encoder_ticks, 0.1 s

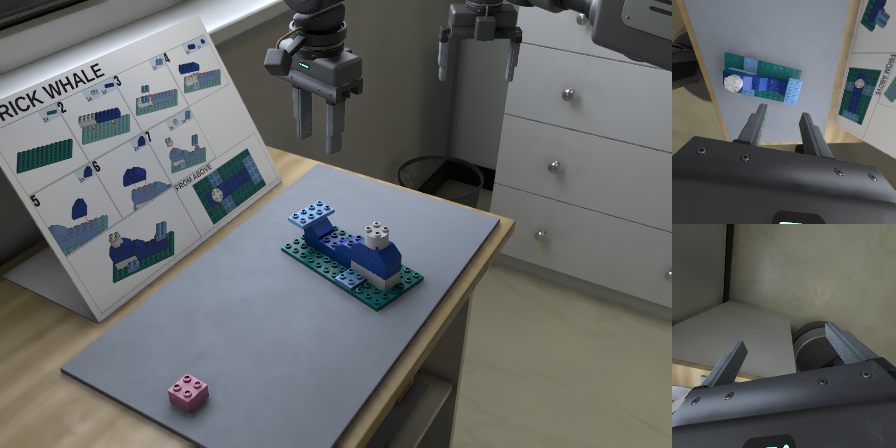R joints 35 -4 -3 67 -6 -102 46, 619 -204 125, 0 0 -100, -59 -81 0, 110. L joints 86 35 -108 109 -71 -11 83, 465 242 195, 1 0 -100, 99 17 1, 46. Torso joints 867. Base. Camera -245 713 637, 68 -47 -56, -57 -82 0
2447,2007,2017,2805,1976,888,2575,110,3021,2446,820,3292,1236,1924,2990,46,867,0,0,2048

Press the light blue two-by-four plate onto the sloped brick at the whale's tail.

2447,2007,2017,2805,1976,888,2576,110,3057,2446,793,3321,1246,1944,3017,46,866,0,0,2048
